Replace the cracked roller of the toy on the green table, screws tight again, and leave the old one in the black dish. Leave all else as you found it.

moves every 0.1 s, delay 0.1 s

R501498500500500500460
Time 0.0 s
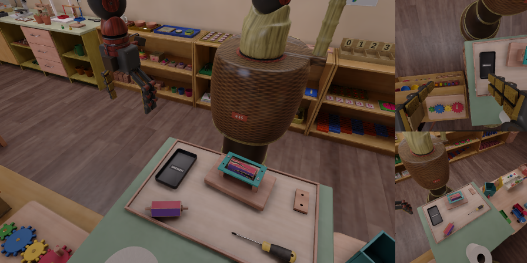C541 R451594391500600500588500453132e510445425

R504499498500501500460
R508501494500503500460
R517504487500507501500
R527507478500511501500
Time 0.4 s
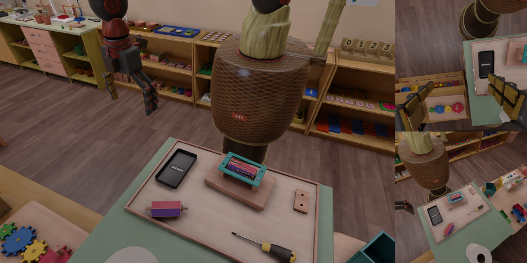C541 R453595389500600500587500450132e510445424

R536510471499514500500
R541512467499517500500
R543513465499518500500
R544513464499518500460
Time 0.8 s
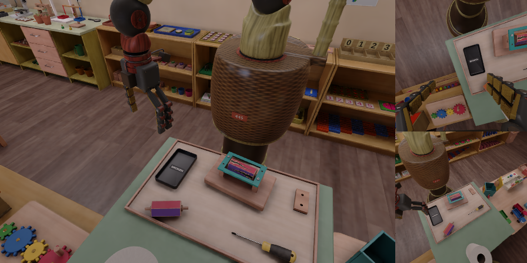C541 R468600377499600500574501432123e515446417

R545513464499518500460
R545513464499519500460
R544514463499519500460
R544514463498519500460
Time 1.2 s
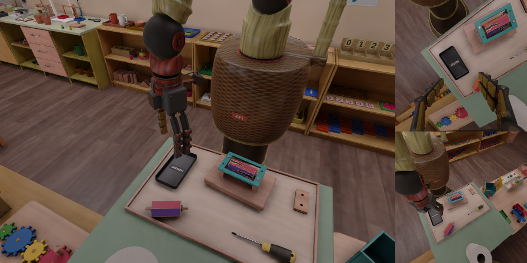C541 R486606361498600501553502415087e522449407

R544514464498518500467
R544513464498518499500
R543513464499519499500
R543513464499519500500
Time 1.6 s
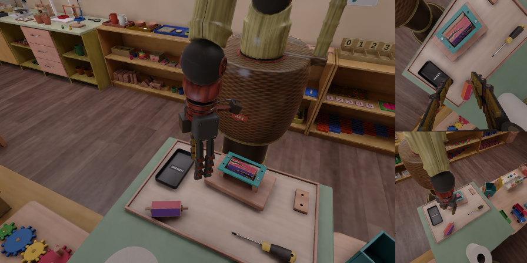C541 R504613346497600501528501404051e529453396

R543514464499519500500
R543514464499519499500
R543513464498519499500
R543513464498519500500
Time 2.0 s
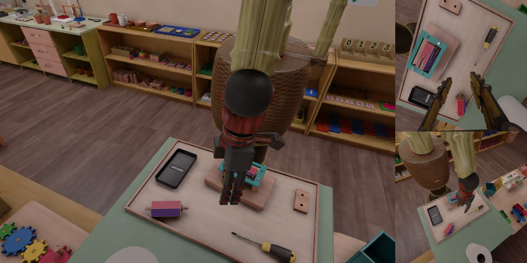C541 R523619331497600502500502400050e538460385

R543513464499519500500
R543513464499519500500
R540513466499517500500
R536511470499515499500
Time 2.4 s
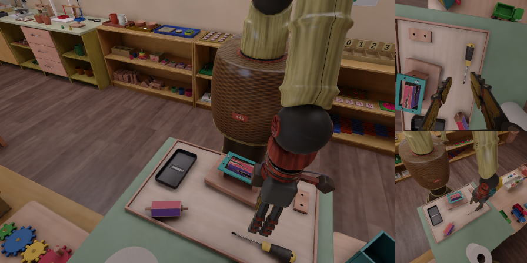C541 R541625315496600502473501404050e548468374

R527508477498512499500
R517504485498509499500
R508501493
R503499498
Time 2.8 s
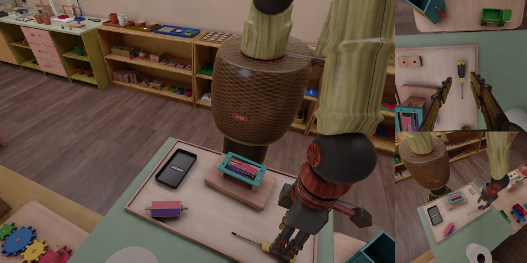C541 R551629307497600502458500409050e555474368

hold
R500498500500500500500
R500498501
hold
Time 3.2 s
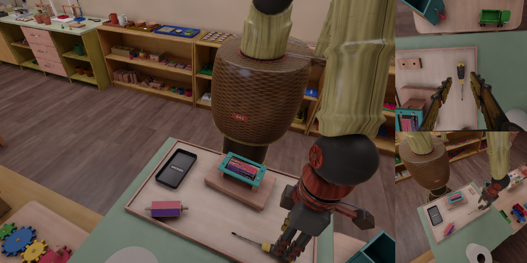C541 R552629306497600502458500409050e556475367

hold
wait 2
R499497502
R499496502
hold
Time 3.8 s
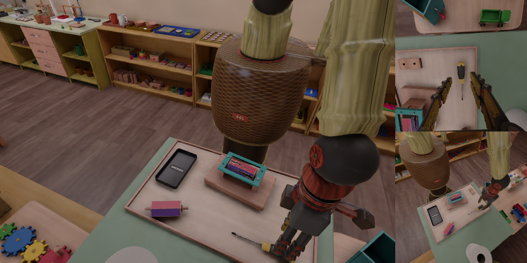C541 R552629306497600502458500409050e556475367

hold
hold
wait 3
R502506500
R504516499
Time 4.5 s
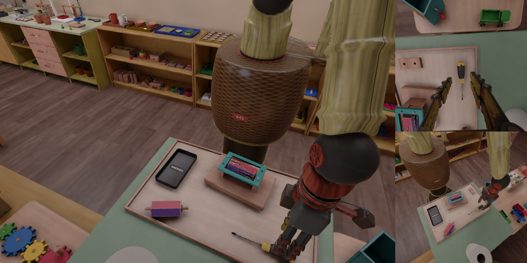C541 R552629306497600502458500409050e556474368

R505525500
R503528500
R501523500
R500516501
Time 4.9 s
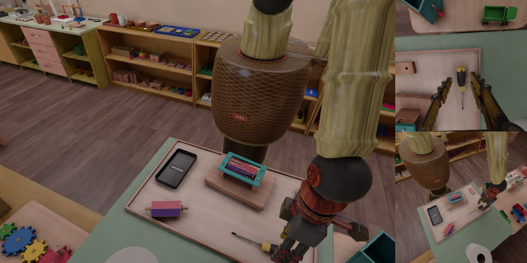C541 R553640306497600502458501409050e556482363

R500506502
R500501502
hold
hold
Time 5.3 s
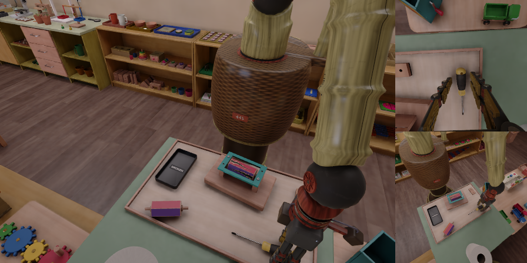C541 R553643306497600502458500409050e556485362

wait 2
R499500502
R499503502
R499505502
R500504501
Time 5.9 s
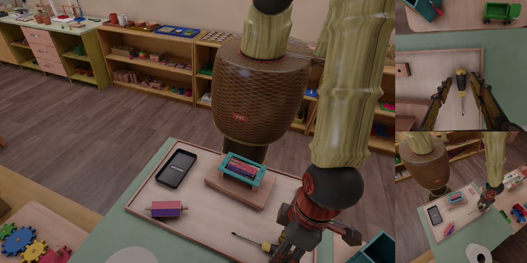C541 R553644306497600502458500409050e556486362

R500504501
R500498502
hold
R500498501
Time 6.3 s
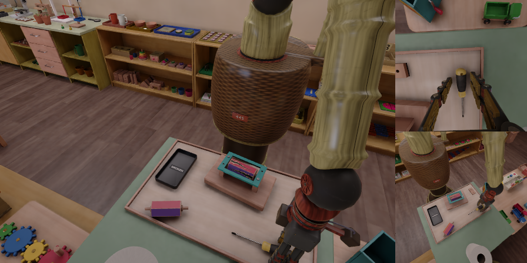C541 R553645306497600501458500409050e556487361

hold
hold
hold
hold
R500497501499500500460
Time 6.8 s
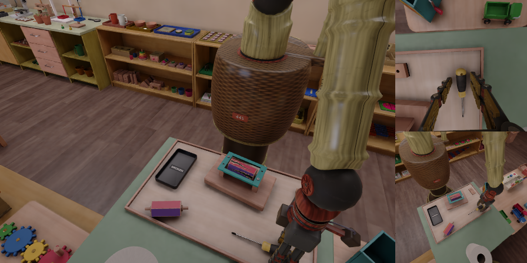C541 R553645306497600502458500409050e556487361

R500497501499500500460
R500497501500500500460
hold
R500498501500500500460
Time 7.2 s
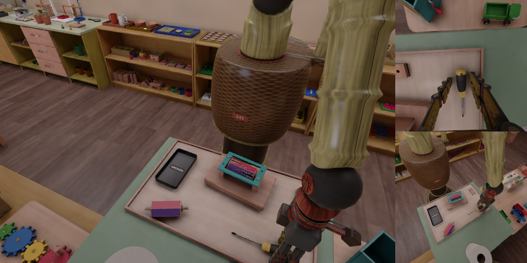C541 R553645306497600501458500409046e556487361

R499498501500500500460
R499498501500500500465
hold
hold
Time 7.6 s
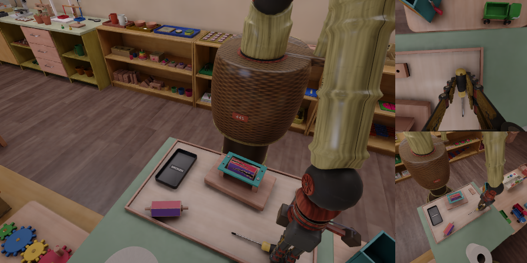C541 R553645306497600501458500409026e556487361

hold
hold
hold
R500489502
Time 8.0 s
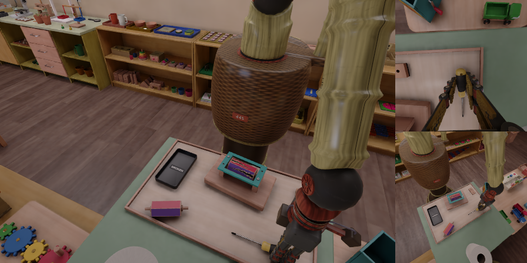C541 R553645306497600501458500409025e556487361

R502479503499500498509
R511467508496502491500
R520462515493503484500
R523463518490503481500
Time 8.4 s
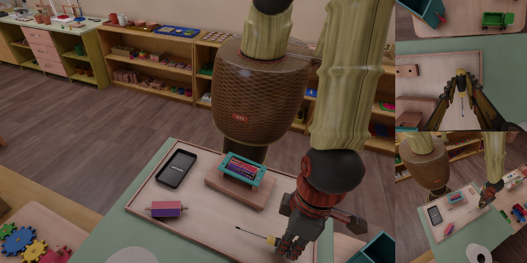C541 R556636308504600498457500410025e556480365

R522468519490504480500
R522473520490504479500
R522475522489504478500
R521477525487504477500
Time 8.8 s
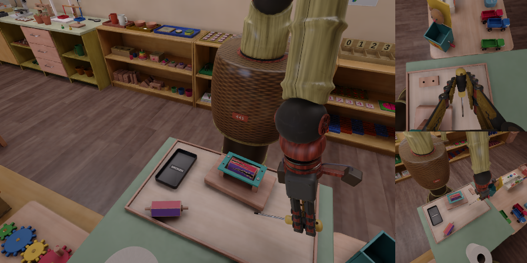C541 R566623316531593482452499412026e551469380

R519479526487504477500
R511490522489503481500
R500505514493501488500
R491511511499500497500e492513502
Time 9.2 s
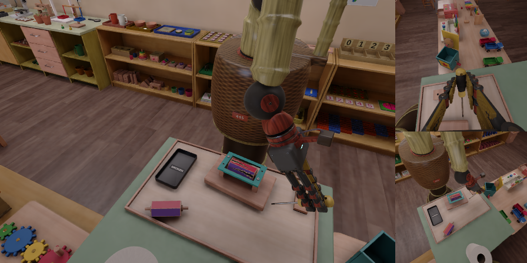C541 R572618325554577466447500415026e546471397

R484503510504500506500e499497505
R483493513507500512500
R484487513509500515506
R485488513511500517500
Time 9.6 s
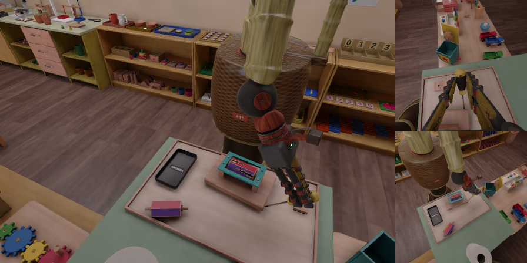C541 R565619329547583471447500415026e545471399

R485488510511500517505
R484490509511500517500
R484492511511500516500
R484493512511500516500
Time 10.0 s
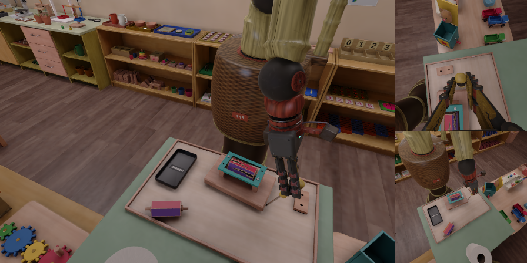C541 R559615333526595484447500415025e549459396

R485495512511500517500
R487496510509500515500
R490497507507500512490
R493497505504500508500
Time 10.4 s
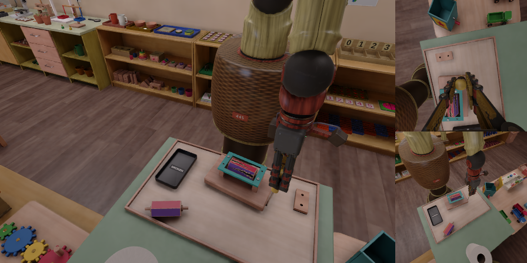C541 R554613337506600497447500415025e553451388

hold
R499498502501500502500
hold
hold
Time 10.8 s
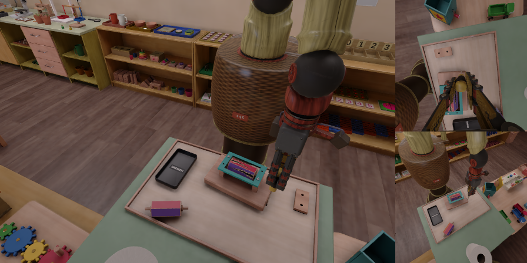C541 R552613338500600499447500415024e555451387

hold
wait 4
R500492501
R500483501501502501500
R498470504501513501500
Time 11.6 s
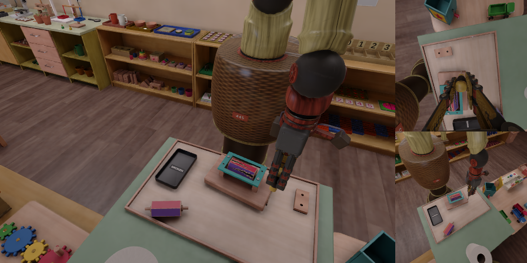C541 R553612338500600500447500415024e555450387

R494462510500526500500
R490458515500537500500
R487461520500542500500
R485476523500539500500
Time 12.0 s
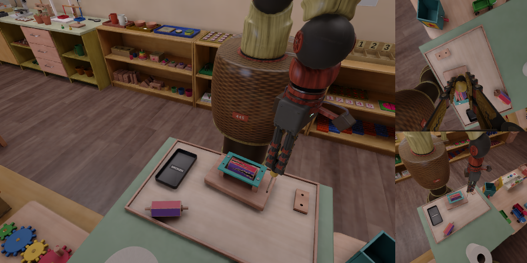C541 R550598341500600500422500437024e555441398

R485492524501532500500
R491500516501519500500
hold
R500499502
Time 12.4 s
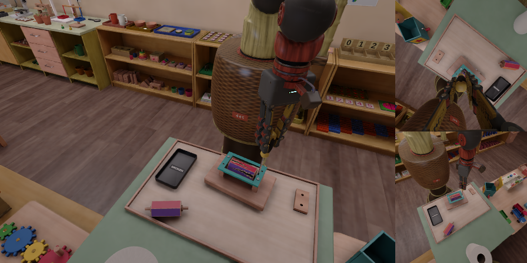C541 R545593349500600500402500478024e553436407

hold
hold
hold
hold
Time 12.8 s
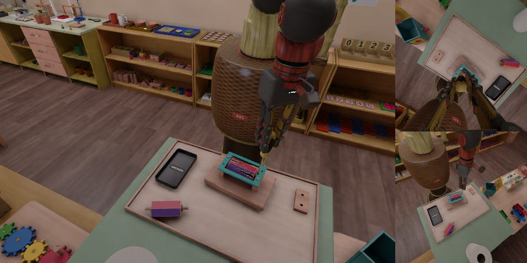C541 R545593349500600500402500478024e553436407

hold
hold
R500499500
R501500498
R502501497
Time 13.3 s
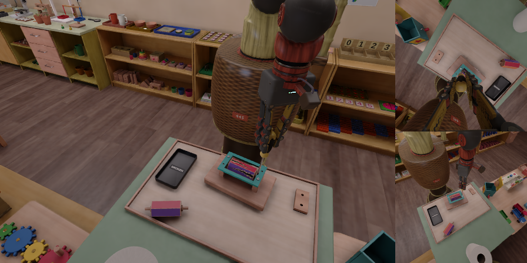C541 R545593349500600500402500478024e553436407

R502502498
R500503500
R499503501
R499504502
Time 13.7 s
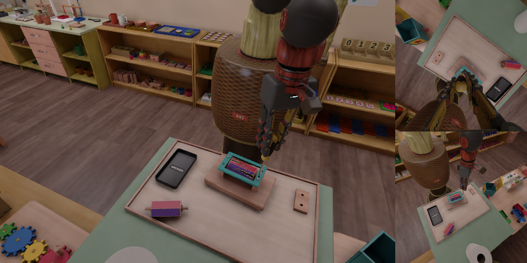C541 R546595348500600501402500478024e553437405

R500504502
R500504502
R500503501
R500498501
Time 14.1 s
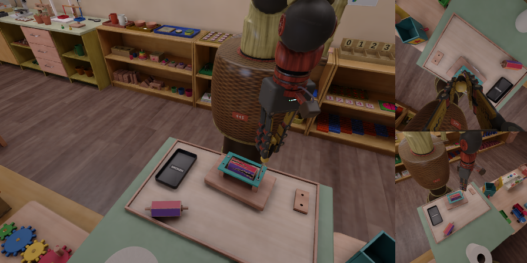C541 R546596348500600501402500478024e553439403

hold
hold
hold
hold
hold
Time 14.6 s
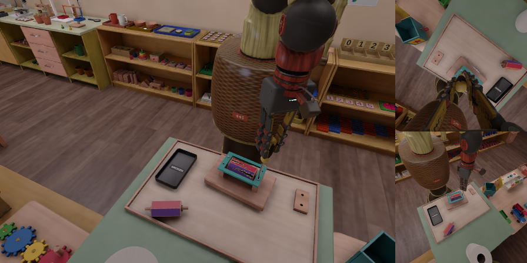C541 R546596348500600501402500478024e553438403

R500500502499477500500
R500501502499453500500
R501502502500442500500
R501503503500441500500
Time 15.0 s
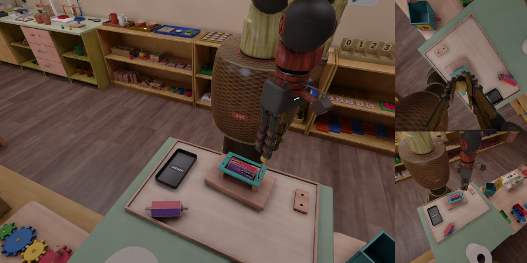C541 R546596348500600501420500440024e553438403

R500503504499440499500
R499503504499440499500
R499502504500441499500
R500502503500441500500
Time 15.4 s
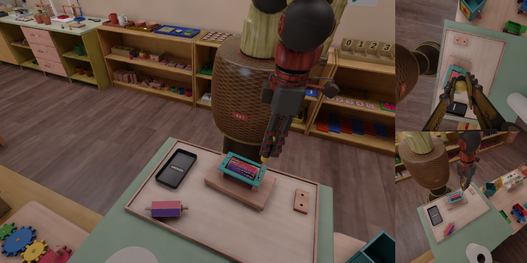C541 R546596349500600500493500400024e553438404

R499502503500441500500
R499502503499441500500
R498502503499441499500
R498502502500440499500
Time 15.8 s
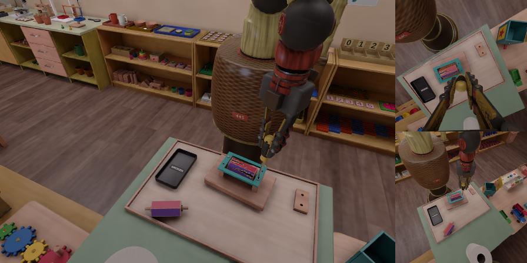C541 R546596350499600500571501429024e553438404

R498503501500440499500
R499503501500441499500
R499503501499441499500
R499503501499441499500
